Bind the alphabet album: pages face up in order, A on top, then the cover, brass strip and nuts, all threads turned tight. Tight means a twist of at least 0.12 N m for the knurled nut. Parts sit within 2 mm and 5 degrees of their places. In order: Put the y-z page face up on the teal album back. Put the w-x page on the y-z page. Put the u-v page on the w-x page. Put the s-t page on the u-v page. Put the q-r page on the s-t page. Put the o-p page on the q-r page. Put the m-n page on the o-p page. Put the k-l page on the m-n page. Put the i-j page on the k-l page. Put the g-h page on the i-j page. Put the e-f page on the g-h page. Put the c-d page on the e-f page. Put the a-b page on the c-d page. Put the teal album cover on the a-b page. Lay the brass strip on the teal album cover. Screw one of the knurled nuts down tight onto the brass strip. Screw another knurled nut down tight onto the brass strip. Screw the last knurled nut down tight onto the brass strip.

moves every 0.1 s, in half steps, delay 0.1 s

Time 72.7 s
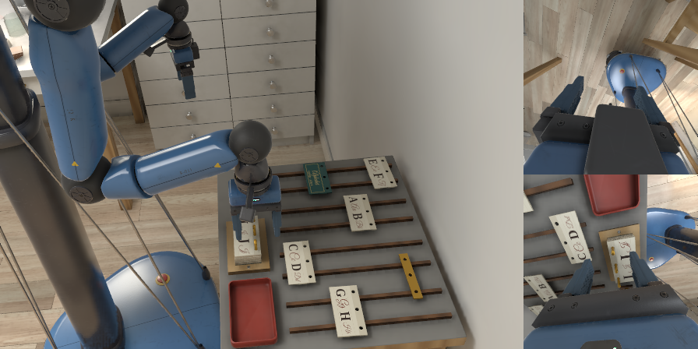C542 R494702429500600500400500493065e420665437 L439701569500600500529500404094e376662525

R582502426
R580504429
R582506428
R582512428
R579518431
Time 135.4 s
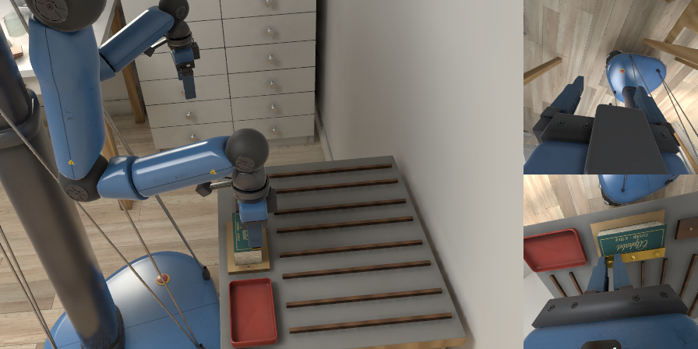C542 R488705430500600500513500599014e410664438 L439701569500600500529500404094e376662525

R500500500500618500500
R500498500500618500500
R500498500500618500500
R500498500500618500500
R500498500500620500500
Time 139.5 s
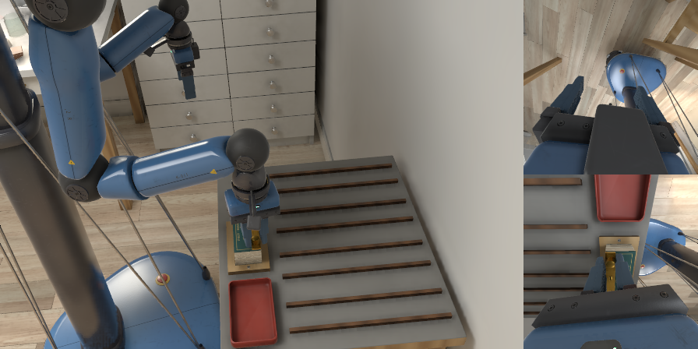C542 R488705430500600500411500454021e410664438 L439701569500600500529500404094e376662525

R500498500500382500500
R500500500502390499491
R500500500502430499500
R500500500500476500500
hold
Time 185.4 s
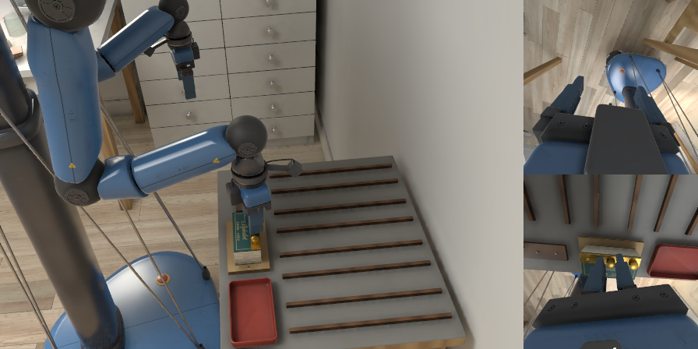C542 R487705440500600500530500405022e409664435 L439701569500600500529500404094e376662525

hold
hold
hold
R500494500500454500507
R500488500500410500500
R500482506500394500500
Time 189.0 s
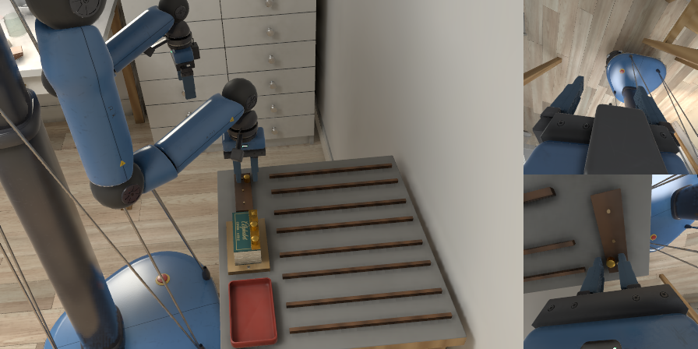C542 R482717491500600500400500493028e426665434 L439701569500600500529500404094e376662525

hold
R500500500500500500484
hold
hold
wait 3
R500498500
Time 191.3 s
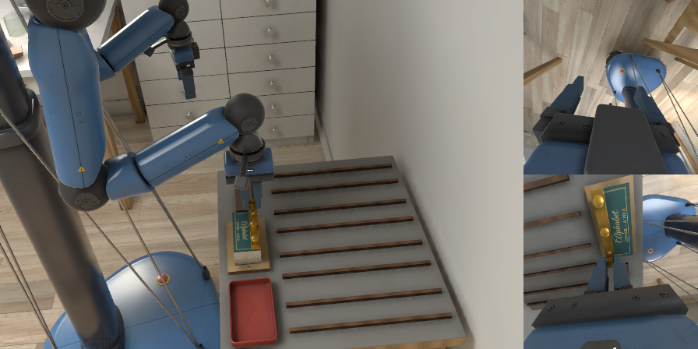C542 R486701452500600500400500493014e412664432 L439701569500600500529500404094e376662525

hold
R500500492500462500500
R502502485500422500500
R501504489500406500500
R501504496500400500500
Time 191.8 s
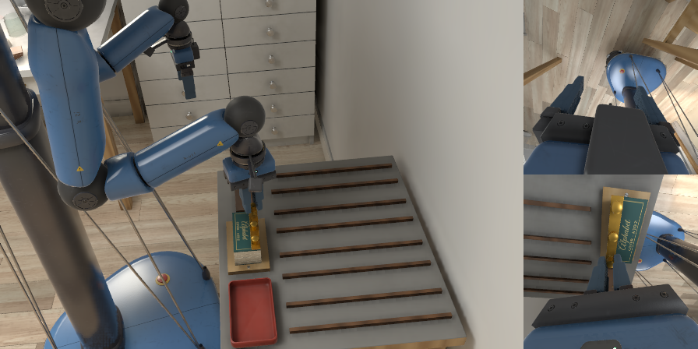C542 R486702450500600500414500449014e411664432 L439701569500600500529500404094e376662525

R500506500500398500500
R500508500500400500500
R500508500500400500500
R500508500500414500500
R500506500500490500500
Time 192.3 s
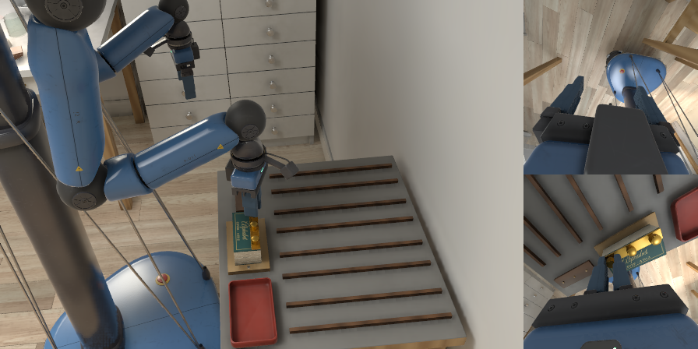C542 R486704450500600500488500401014e411664432 L439701569500600500529500404094e376662525

R500502500500572500500
R500502500500612500500
R500502500500620500500
R500502500500622500500
R500502500500622500500
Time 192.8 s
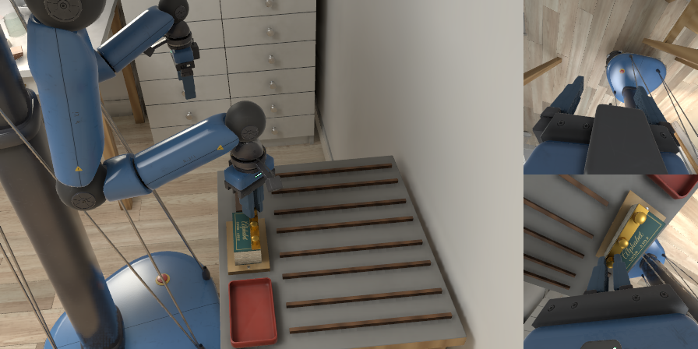C542 R486704450500600500415500448014e411664432 L439701569500600500529500404094e376662525

R500502500500622500500
R500502500500620500500
R500502500500620500500
R500502500500622500500
R500502500498622501500
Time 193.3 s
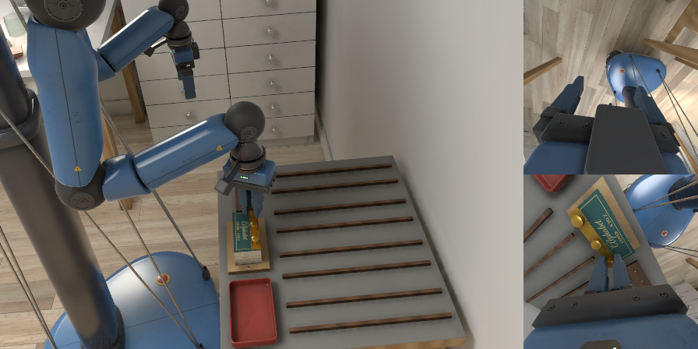C542 R486704450500600500416500554014e411664432 L439701569500600500529500404094e376662525

R500502500498620501500
R500502500500620500500
R500502500500622500500
R500502500500622500500
R500502500500622500500
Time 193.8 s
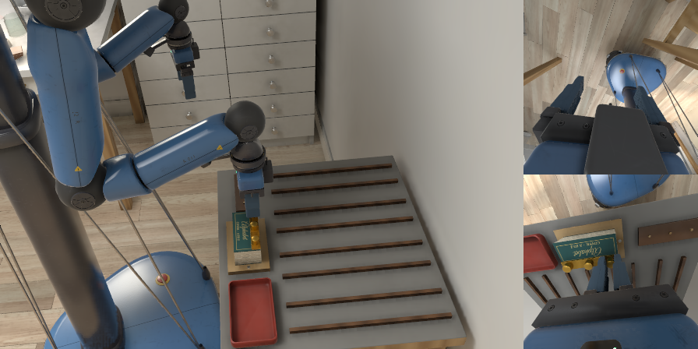C542 R486704450500600500512500599014e411664432 L439701569500600500529500404094e376662525

R500502500500620500500
R500502500500620500500
R500502500500622500500
R500502500500622500500
R500502500500620500500
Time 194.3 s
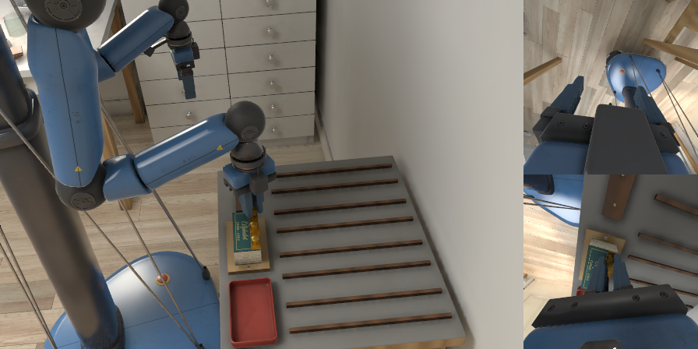C542 R486704450500600500595500532014e411664432 L439701569500600500529500404094e376662525

R500502500500622500500
R500502500500622500500
R500502500500620500500
R500502500500620500500
R500502500500614500500
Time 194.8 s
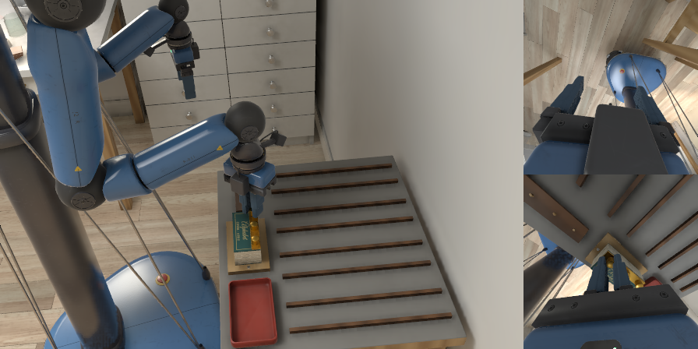C542 R486704450500600500571500429014e411664432 L439701569500600500529500404094e376662525

R500502500500572500500
R500502500500528500500
hold
hold
R500502500500500500507
hold
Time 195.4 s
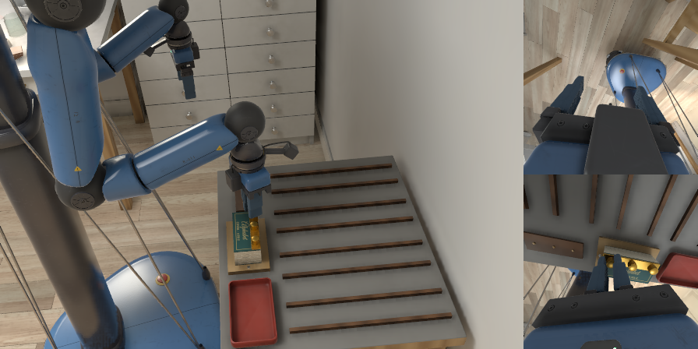C542 R486704450500600500545500411014e411664432 L439701569500600500529500404094e376662525

hold
hold
hold
hold
R500498500500492500500
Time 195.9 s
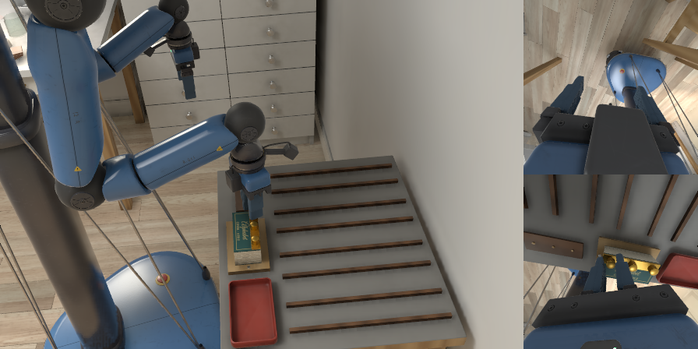C542 R486704450500600500545500411021e411664432 L439701569500600500529500404094e376662525

R500498500500452500500
R500498500500408500500
R500500500500386500500
R500500500500382500500
R500500500500382500500
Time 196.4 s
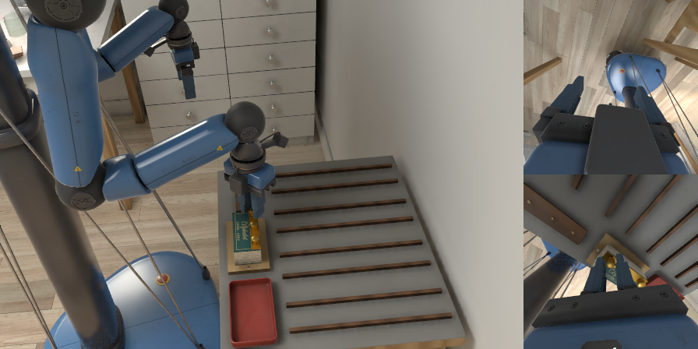C542 R486704450500600500592500460021e411664432 L439701569500600500529500404094e376662525

R500500500500380500500
R500500500500382500500
R500500500500382500500
R500500500500382500500
R500498500500382500500
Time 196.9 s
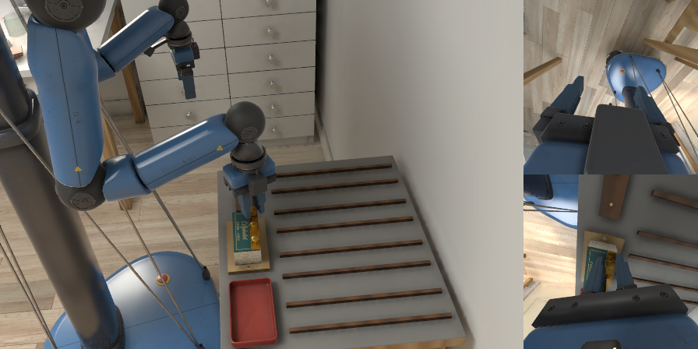C542 R486704450500600500576500565021e411664432 L439701569500600500529500404094e376662525

R500498500501382502500
R500500500501380502500
R500500500500382500500
R500500500500382500500
R500500500500382500500
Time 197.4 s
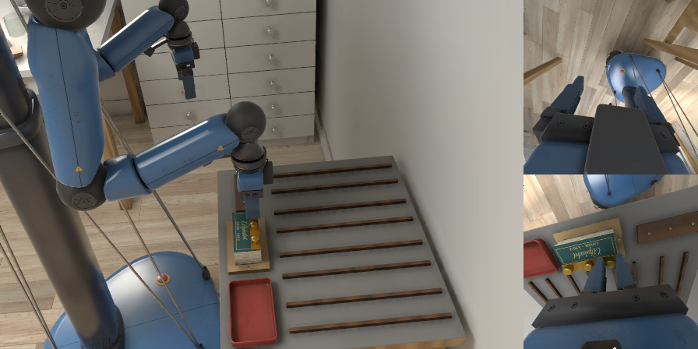C542 R487704450500600500475500597021e411664432 L439701569500600500529500404094e376662525

R500500500502380499500
R500500500502380499500
R500500500500382500500
R500500500500382500500
R500498500500382500500
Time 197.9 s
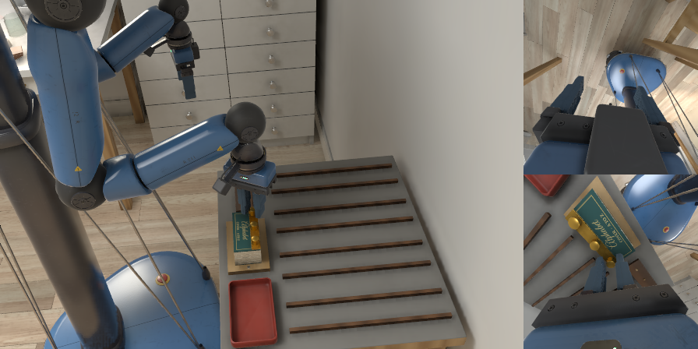C542 R487704450500600500402500519021e411664432 L439701569500600500529500404094e376662525

R499498498500382500500
R500500500500382500500
R500500500500382500500
R500500500500382500500
R498500501502380499500
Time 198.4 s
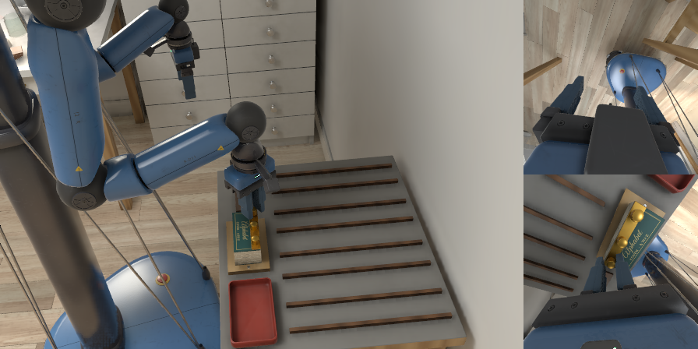C542 R487704450500600500440500420021e411664432 L439701569500600500529500404094e376662525

R498500501502390499491
R500498500500432500500
R500498500500476500500
R500500500
hold
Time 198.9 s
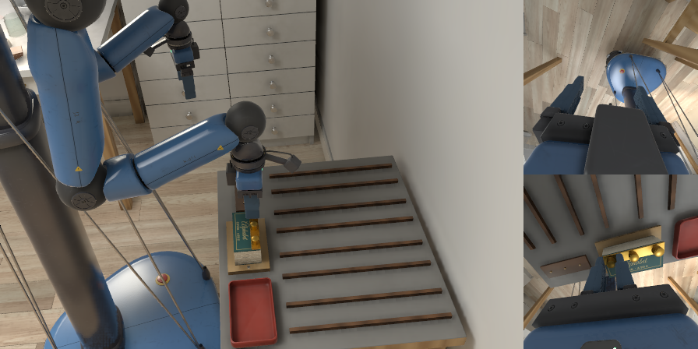C542 R486704450500600500500500400014e411664432 L439701569500600500529500404094e376662525

hold
R500500500500508500500
R500500500500550500500
R500500500500594500500
R500500500500614500500
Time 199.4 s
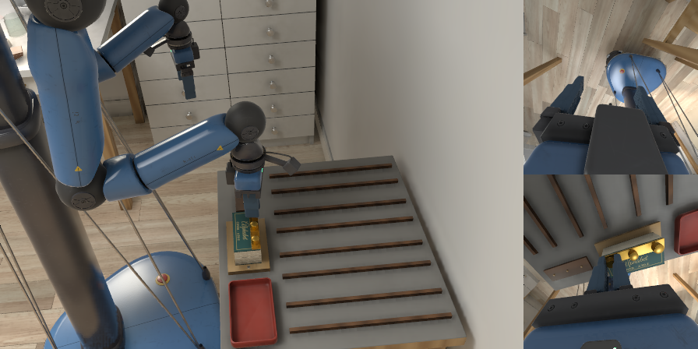C542 R486704450500600500474500403014e411664432 L439701569500600500529500404094e376662525

R500500500498618501500
R500500500498618501500
R500500500500618500500
R500500500500618500500
R500500500500620500500
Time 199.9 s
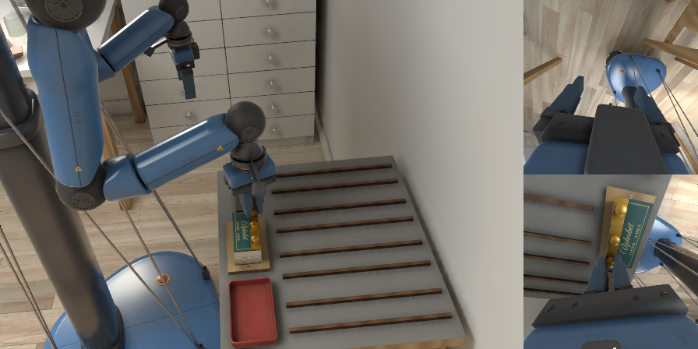C542 R486704450500600500402500480014e411664432 L439701569500600500529500404094e376662525

R500500500500618500500
R500500500500618500500
R500500500498620501500
R500500500498618501500
R500500500500618500500
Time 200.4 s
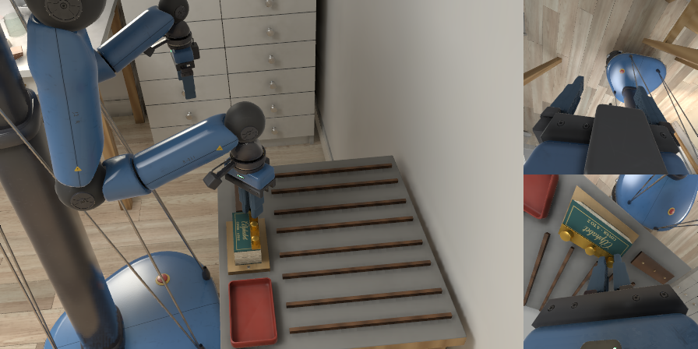C542 R486704450500600500439500580014e411664432 L439701569500600500529500404094e376662525

R500500500500618500500
R500500500500618500500
R500500500500620500500
R500500500500620500500
R500500500500618500500
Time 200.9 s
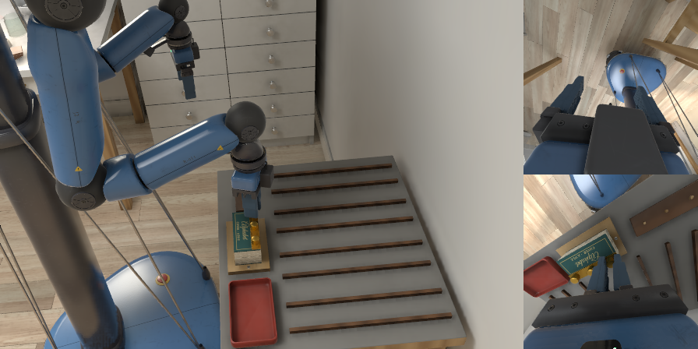C542 R486704450500600500545500589014e411664432 L439701569500600500529500404094e376662525

R500500500500618500500
R500500500500618500500
R500500500500618500500
R500500500500618500500
R500500500498618501500
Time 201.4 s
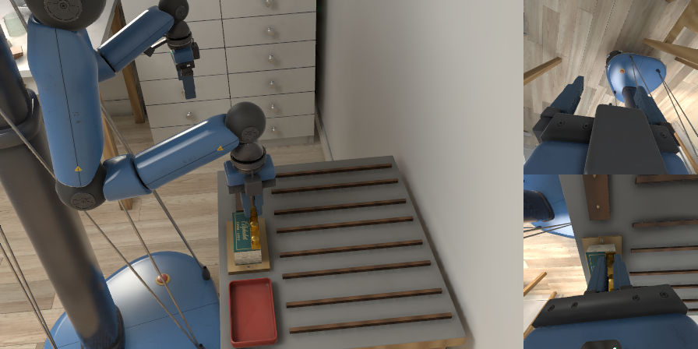C542 R486704450500600500600500498014e411664432 L439701569500600500529500404094e376662525

R500500500498618501507
R500500500500618500500
R500500500500610500500
R500500500500570500500
hold
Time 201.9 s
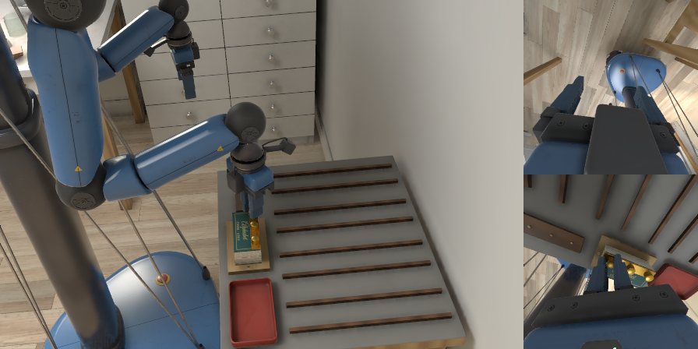C542 R486704450500600500549501413021e411664432 L439701569500600500529500404094e376662525

hold
hold
hold
hold
R500500500500452500500
R500500500500402500500
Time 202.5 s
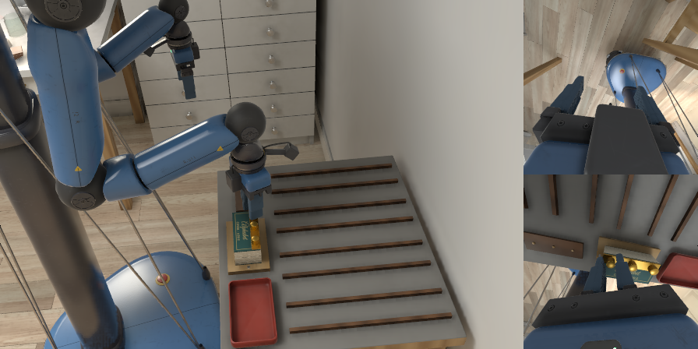C542 R486704450500600500557500418021e411664432 L439701569500600500529500404094e376662525

R500500500500382500500
R500500500500380500500
R500498500500382500500
R500498500502382499500
R500500500502382499500
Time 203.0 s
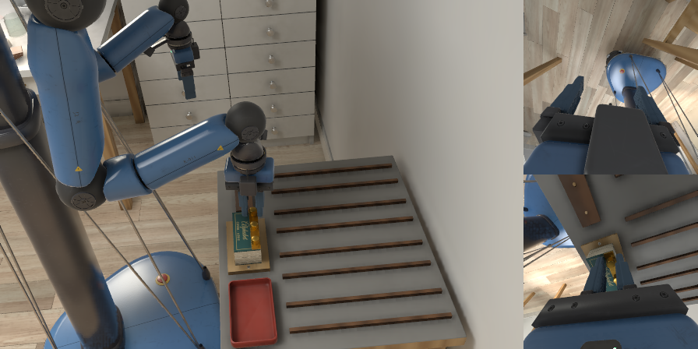C542 R486704450500600500599500515021e411664432 L439701569500600500529500404094e376662525

R500500500500382500500
R500500500500382500500
R500500500500382500500
R500500500500382500500
R500500500500380500500
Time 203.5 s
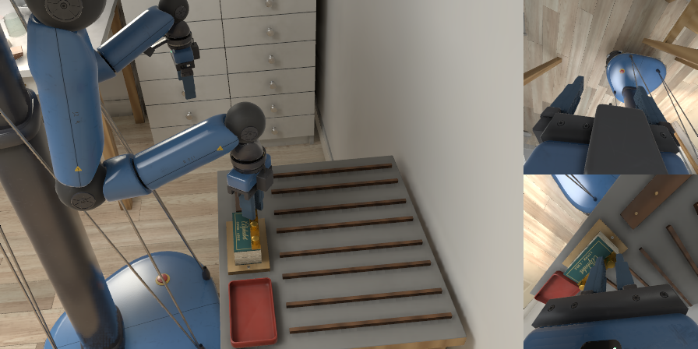C542 R486704450500600500530500596021e411664432 L439701569500600500529500404094e376662525

R500500500500382500500
R500500500500382500500
R500498500500382500500
R500498500500382500500
R500500500500380500500
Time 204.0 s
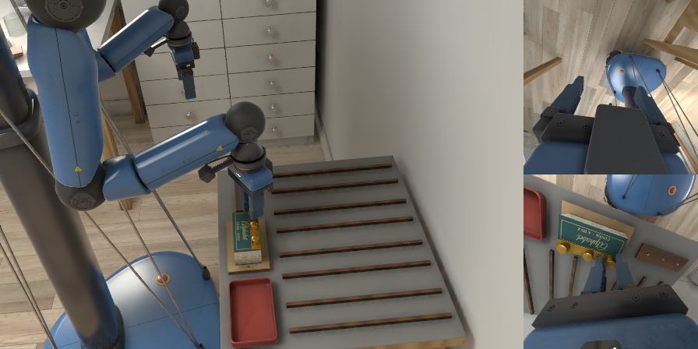C542 R486704450500600500427500568021e411664432 L439701569500600500529500404094e376662525

R500500500500380500500
R500500500500382500500
R500500500500382500500
R500500500500382500500
R500498500500382500500
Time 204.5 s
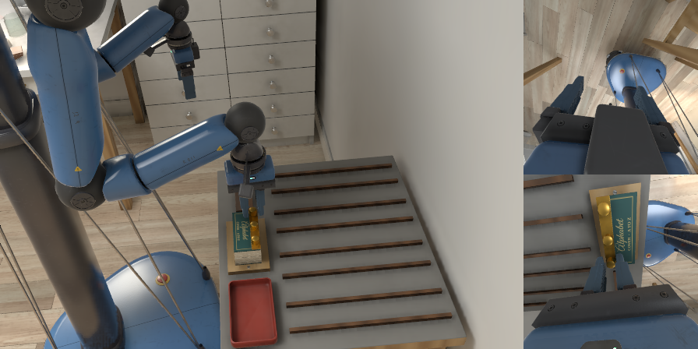C542 R487704450500600500407500464021e411664432 L439701569500600500529500404094e376662525

R500498500500382500500
R500500500500382500500
R500500500500382500500
R500500500500390500491
R500500500500432500500
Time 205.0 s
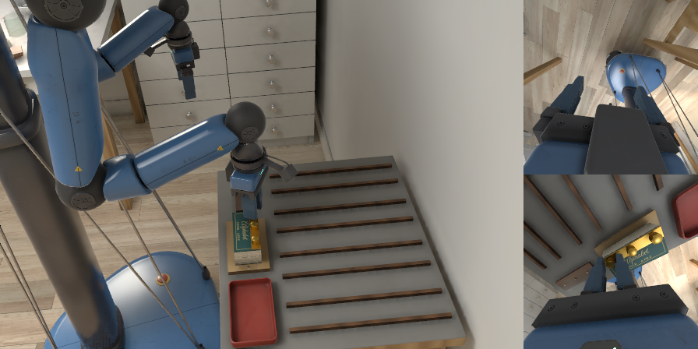C542 R487704450500600500489500401021e411664432 L439701569500600500529500404094e376662525

R500500500500474500500
hold
hold
hold
R500500500500510500500
R500500500500550500500
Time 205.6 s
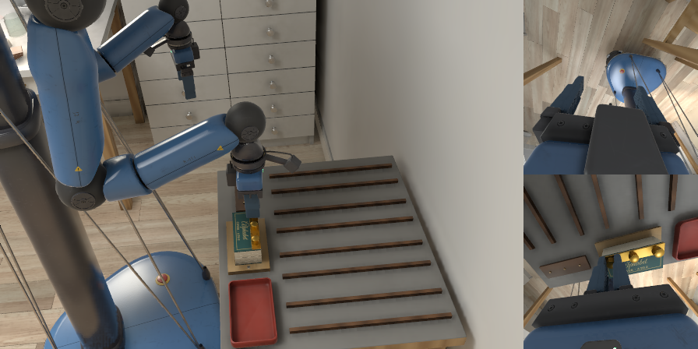C542 R487704450500600500500500400014e411664432 L439701569500600500529500404094e376662525

R500500500500594500500
R498500501500614500500
R498500501500618500500
R500500500500620500500
R500500500500618500500
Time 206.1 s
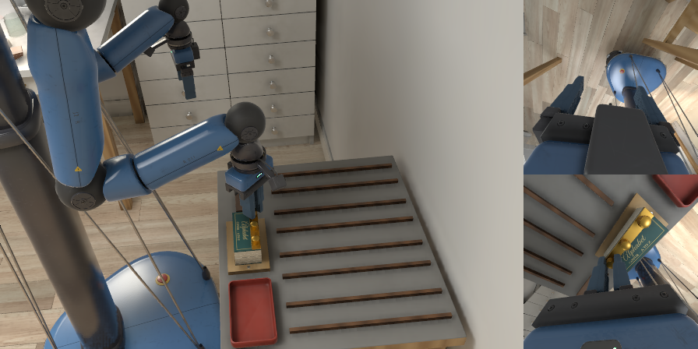C542 R487704450500600500420500439014e411664432 L439701569500600500529500404094e376662525

R500500500500618500500
R500500500500618500500
R500500500500620500500
R500498500500620500500
R500498500500618500500
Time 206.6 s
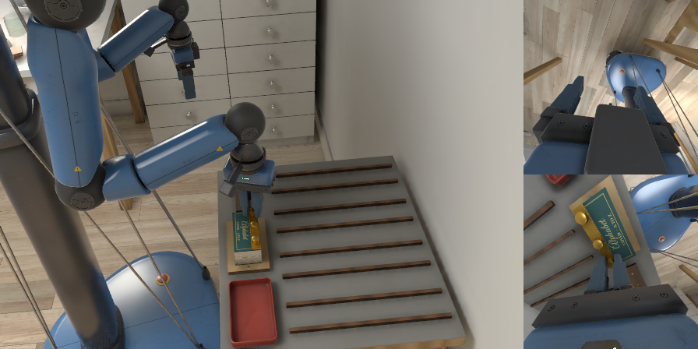C542 R486705450500600500411500546014e410664432 L439701569500600500529500404094e376662525

R500500500500618500500
R500500500500618500500
R500498500500618500500
R500498500498618501500
R502500499498618501500
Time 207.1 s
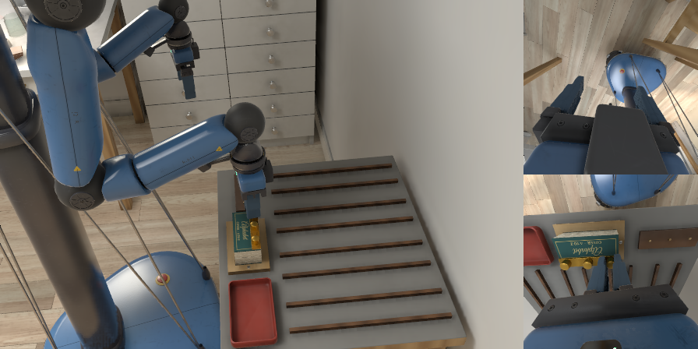C542 R486705450500600500502500600014e411664432 L439701569500600500529500404094e376662525

R502500499500618500500
R500500500500620500500
R500500500500620500500
R500498500500618500500
R499498498500618500500
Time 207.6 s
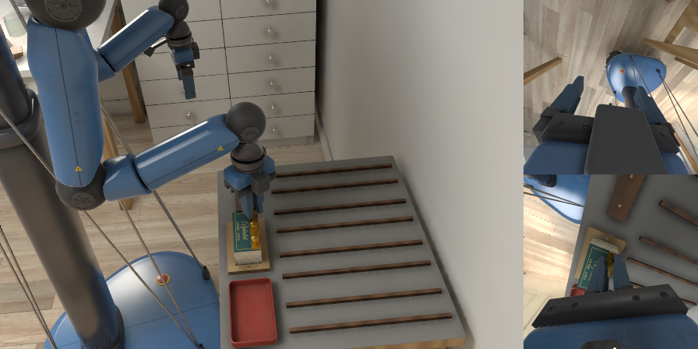C542 R486705450500600500591500542014e411664432 L439701569500600500529500404094e376662525

R499500498499618498500
R500500500498618499500
R500498500498618501507
R500498500500618500500
R500500500500612500500
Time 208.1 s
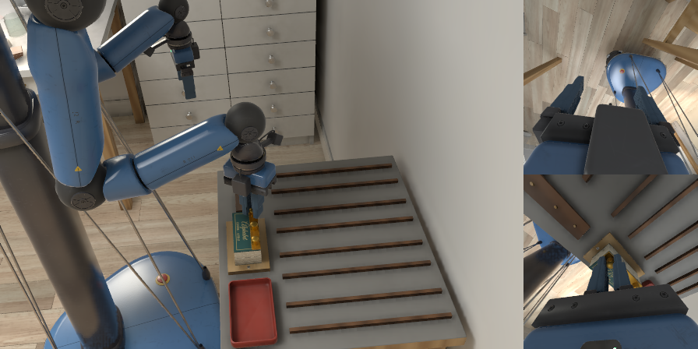C542 R486705450500600500578500437014e411664432 L439701569500600500529500404094e376662525

R500500500500570500500
hold
hold
R500498500500500500500
hold
R500500500
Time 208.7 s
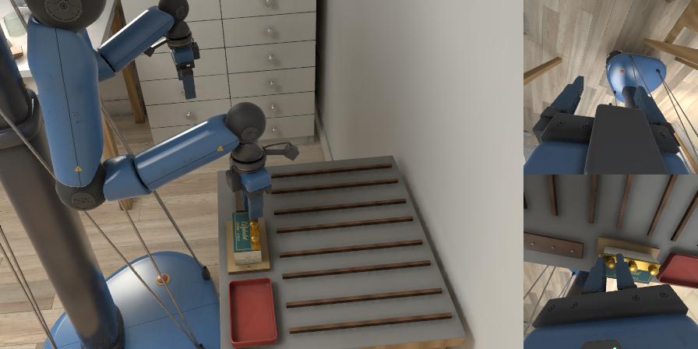C542 R487705450500600500545500411021e411664432 L439701569500600500529500404094e376662525

hold
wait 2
R500500500500450500500
R500500500500400500500
R500500500500384500500
R500498500502382499500
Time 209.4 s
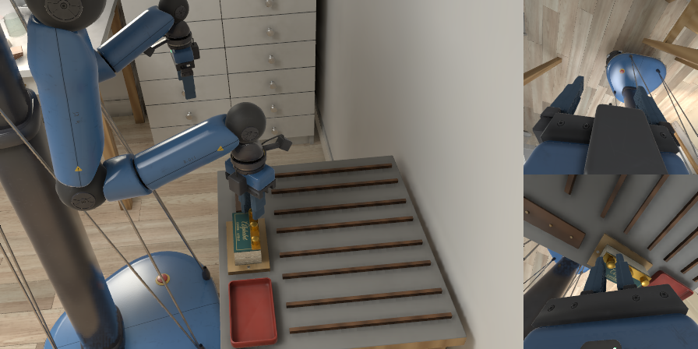C542 R487705450500600500587500450021e411664432 L439701569500600500529500404094e376662525

R500498500502382499500
R500500500500382500500
R500500500500382500500
R500500500500380500500
R500500500500380500500
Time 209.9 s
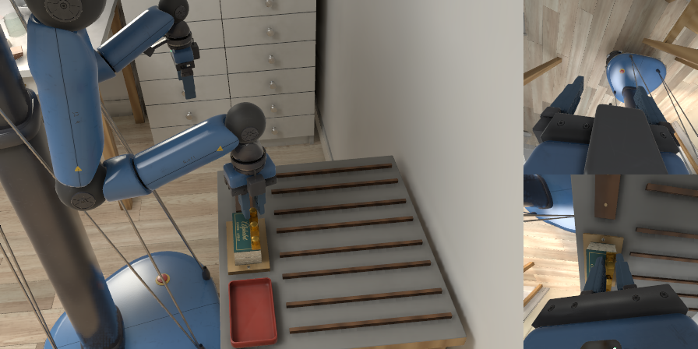C542 R487705450500600500582500557021e411664432 L439701569500600500529500404094e376662525

R498500501500382500500
R500498500500382500500
R500498500500382500500
R500500500500382500500
R500500500500382500500
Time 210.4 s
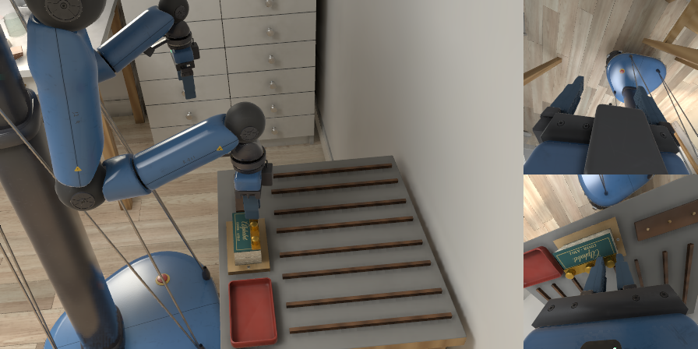C542 R486705450500600500485500599021e411664432 L439701569500600500529500404094e376662525

R500500500500382500500
R500500500500382500500
R500500500500382500500
R500500500500382500500
R500500500500382500500
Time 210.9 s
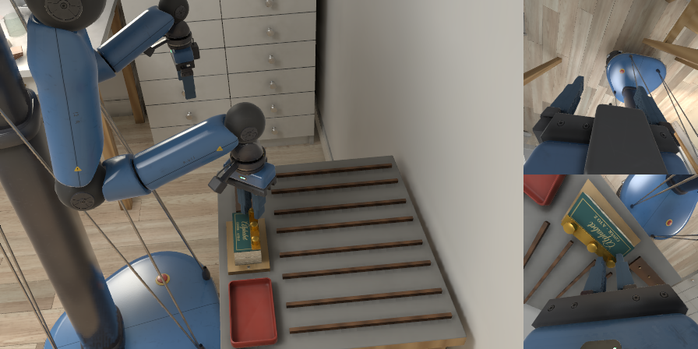C542 R486705450500600500405500530021e411664432 L439701569500600500529500404094e376662525

R500498500500382500500
R500498500500382500500
R500500500500380500500
R500500500500380500500
R500500500500382500500
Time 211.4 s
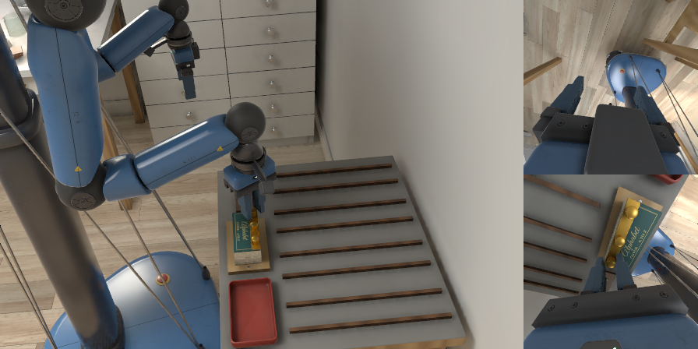C542 R486705450500600500432500427021e411664432 L439701569500600500529500404094e376662525

R500500500500382500500
R500500500500390500491
R500498500500432500500
R500498500500476500500
hold
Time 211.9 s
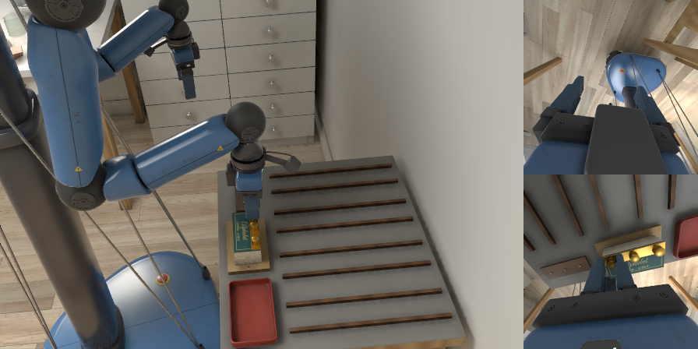C542 R487704450500600500500500400017e411664432 L439701569500600500529500404094e376662525

hold
hold
R500500500500508500500
R500500500500550500500
R500500500500594500500
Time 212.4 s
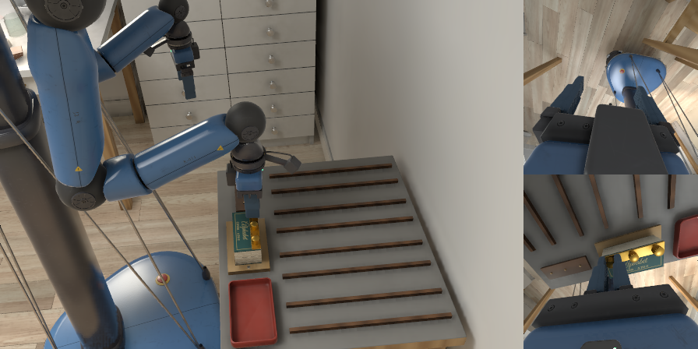C542 R487704450500600500484500401014e411664432 L439701569500600500529500404094e376662525

R500500500500614500500
R500500500500618500500
R500500500500618500500
R500500500500618500500
R500500500500620500500
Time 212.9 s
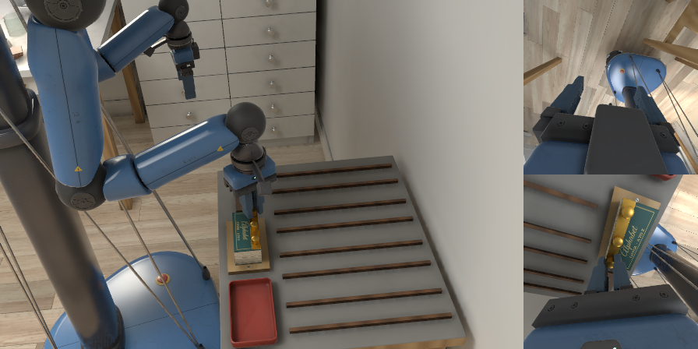C542 R486704450500600500405500469014e411664432 L439701569500600500529500404094e376662525

R500500500500620500500
R500500500498618501500
R500500500498618501500
R500500500500618500500
R500500500500618500500
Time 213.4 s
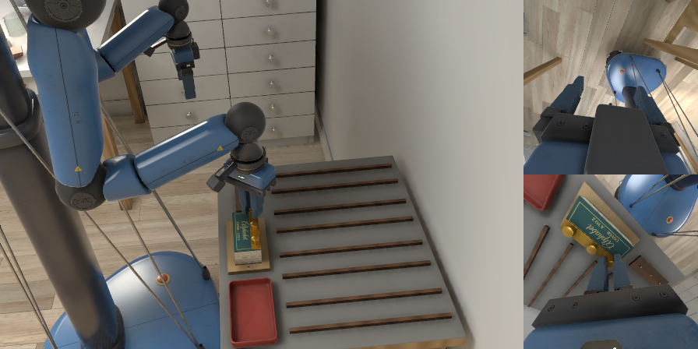C542 R486705450500600500431500572014e411664432 L439701569500600500529500404094e376662525

R500500500500618500500
R502500499500618500500
R502500499500618500500
R500500500498620501500
R500500500498620501500
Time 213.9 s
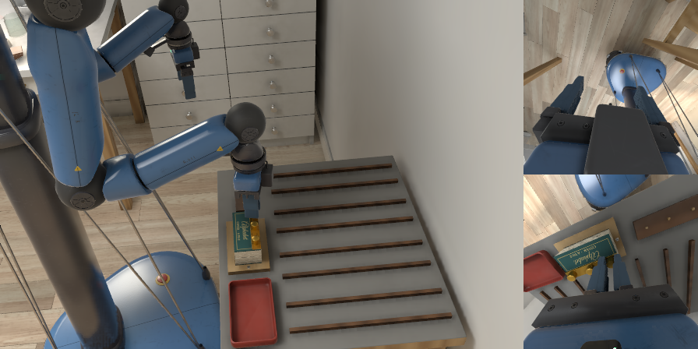C542 R486705450500600500535500594014e411664432 L439701569500600500529500404094e376662525

R502500499500618500500
R502500499499618498500
R499500498499618498500
R499500498500618500500
R500500500500618500500
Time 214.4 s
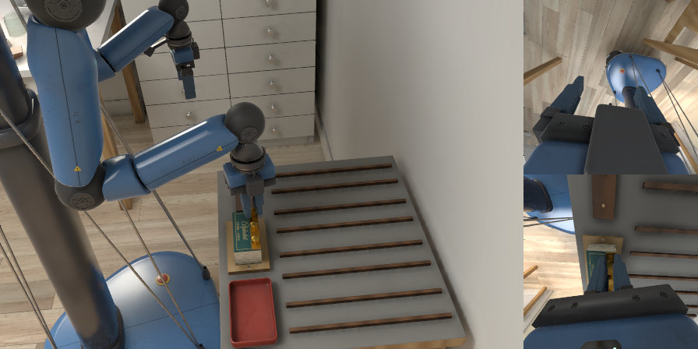C542 R486705450500600500600500510014e411664432 L439701569500600500529500404094e376662525

R500500500500618500500
R500500500500618500507
R500500500498620501500
R500500500498612501500
R500500500500568500500
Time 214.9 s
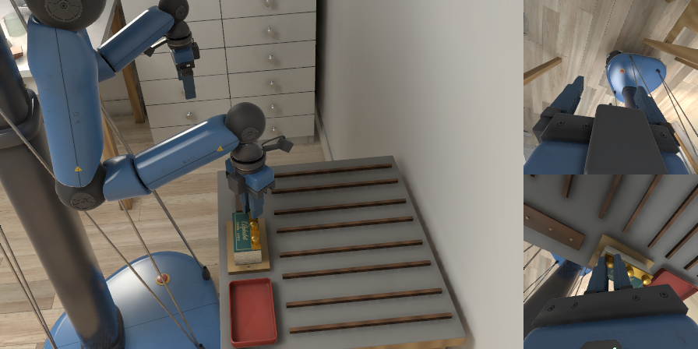C542 R486705450500600500554500416020e411664432 L439701569500600500529500404094e376662525

R500500500500524500500
hold
hold
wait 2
R500498500500450500500
R500498500502400499500
